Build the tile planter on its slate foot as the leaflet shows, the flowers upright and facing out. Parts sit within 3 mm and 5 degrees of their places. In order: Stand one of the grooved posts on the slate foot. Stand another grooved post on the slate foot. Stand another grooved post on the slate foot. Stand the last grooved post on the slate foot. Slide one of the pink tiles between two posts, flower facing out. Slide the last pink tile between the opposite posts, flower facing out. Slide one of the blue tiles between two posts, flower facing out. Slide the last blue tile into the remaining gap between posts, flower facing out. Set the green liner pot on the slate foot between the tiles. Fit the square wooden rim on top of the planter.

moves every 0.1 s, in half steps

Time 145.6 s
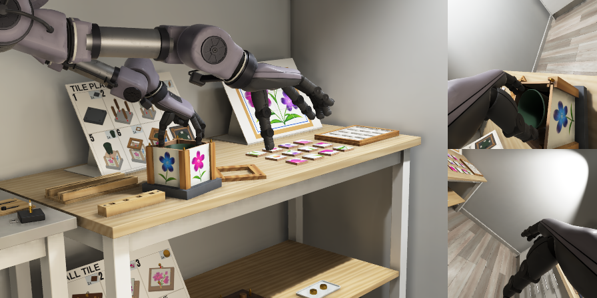C512 R524555547540592503574466558096t515488623i526605624m505606625r484606622l460602603e411504511 L465588698494595532402500480082t514501624i525405625m505403625r488458556l472461551e376509653

L500450500500498500500t500502500r500501503l500501503
L505464503498492500500t501498500i500501500m500502500r500502510l501502509
L517474515496480499500t501494500i500505500m500505500
L531476524492466498500t501490500i499508500m500508500
L547480534491452496500t500489500i499510500m500510500
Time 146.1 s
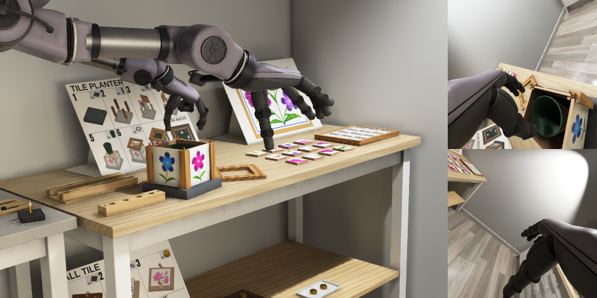C512 R523555547540592503574466558096t515488623i526605624m505606625r484606622l460602603e411504510 L469580701490596526407500463068t515494624i524411626m505410625r489460566l473463560e377509654

L562488542489440495500t500489500i499510500m500511500
L569498546489436493500t500496500i499510500m500511500
L573504547490434491500t500497500i500505500m500505500
L569512544492434492500t500497500i500504500m500504500
L570518540492434490500
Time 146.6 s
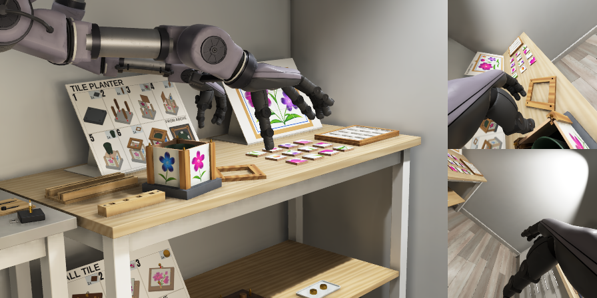C512 R524555547540592503574466558096t515488623i526605624m505606625r484606622l460602603e411504511 L486581713487599509443500418048t515485624i523422626m505422625r489460566l473463560e400522659

L569524536494434490500i500502500
L566532533495434488500t500493499i500505499m500505499r500500498l500499498
L559542527497434487500t500501500i500501500m500501500r500501500l500500499
L550556521499434487500t500501500i500499500r500500501
L540566514500444490500r500500501l500500501
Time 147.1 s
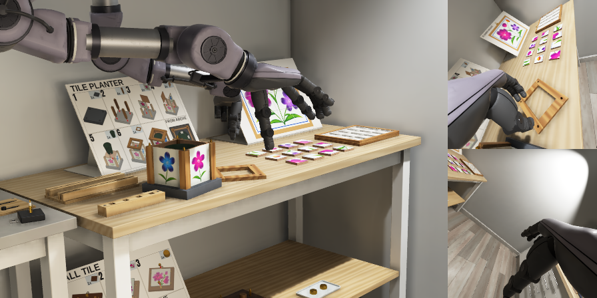C512 R524555547540592502574467558096t515488623i526605624m505606625r484606622l460602603e411504511 L502592720495600500499500400044t515483624i523424625m505424625r489460566l473463559e427527662

L529570509500454490500m500499500
L514560503501470494500
L506548500501482496500
L502532499
L500520500500496498500
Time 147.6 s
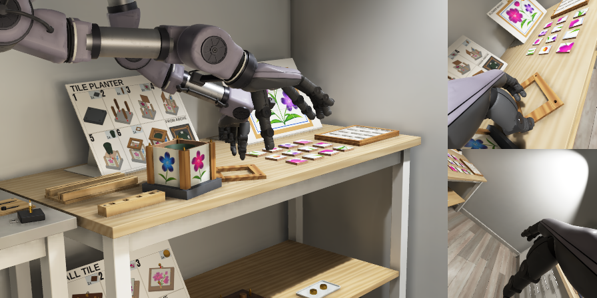C512 R524555547540592503574467558096t515488623i526605624m505606625r484606622l460602603e411504511 L505605721500600500519500402045t515484624i523424625m505423625r489460566l473462559e440526663

L500512500
L500510500
hold
L500504500
hold
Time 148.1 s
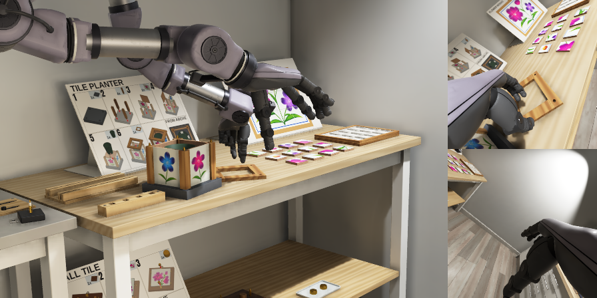C512 R524555547540592503574467558096t515488623i526605624m505606625r484606622l460602603e411504511 L505607721500600500520500402045t515484624i523424625m505423625r489460566l473462559e441526663

hold
hold
L500512502
L500526502
L500546502
L500558500
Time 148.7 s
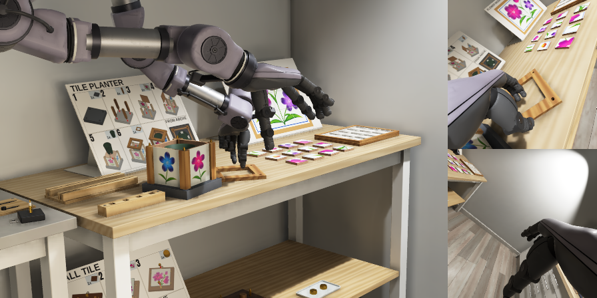C512 R524555547540592503574467558096t515488623i526605624m505606625r484606622l460602603e411504511 L505612721500600500520500402045t515484624i523424625m505423625r489460566l473462559e444526664

L500552500
L500536500
L500518500
hold
hold
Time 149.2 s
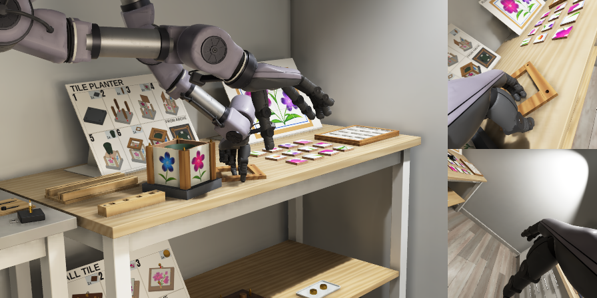C512 R524555547540592503574467558096t515488623i526605624m505606625r484606622l460602603e411504511 L505620721500600500520500402045t515484624i523424625m505423625r489460566l473462559e451524666

Lt500498500i500502500m500502500
Lt500495500i500505500m500505500
hold
Lt500496500i500505500m500505500
Lt500496500i500505500m500505500
Li500505500m500505500
